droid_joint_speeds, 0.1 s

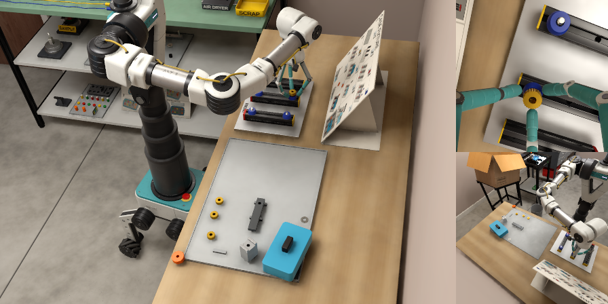R joints 83 4 -80 76 -101 97 73, 504 149 74, 0 0 -100, -100 4 0, 31, tips 0 -22 200, 19 11 199, -18 11 199. Torso joints 353. Base. Camera 1021 -1274 1375, -34 60 -72, 91 40 -9

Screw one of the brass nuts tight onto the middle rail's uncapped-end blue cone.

[0.10, -0.03, -0.14, -0.01, 0.06, -0.05, -2.12, 0.82, 0.000, 0.000, 0.000, 0.000, 0.000, 0.000, 0.000, 0.000, 0.000, 0.000, 0.000, 0.000, 0.00]
